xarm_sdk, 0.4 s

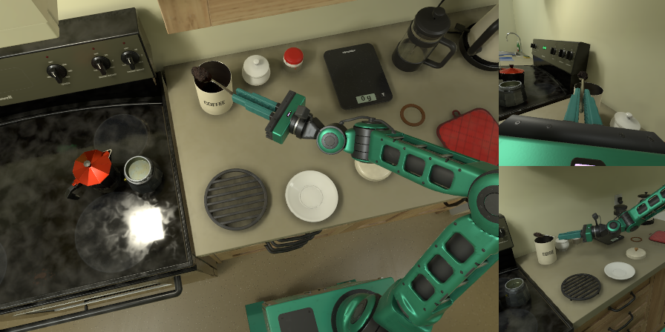R 897 157 157, 68 72 -13, 73 -68 -1, 10. Camera 415 236 1023, 31 -7 -95, -22 -98 0
arm.set_servo_cartesian([896.9, 156.8, 157.0, -176.4, -82.3, 43.3])
arm.set_gripper_position(68)

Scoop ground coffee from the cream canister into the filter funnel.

arm.set_servo_cartesian([846.9, 216.5, 157.3, -176.6, -82.8, 50.7])
arm.set_gripper_position(0)
